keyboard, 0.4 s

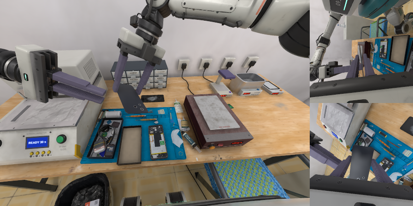R -95 227 289, -43 87 -24, 77 49 41, 75. L -158 197 221, 91 42 -6, -42 88 -23, 16. Base. Head -5 46. Camera 487, 0 72 70, 100 0 0

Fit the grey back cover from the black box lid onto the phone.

R> d15 f39 s12 i10 q19 j1 x3 L> a91 r20 s38
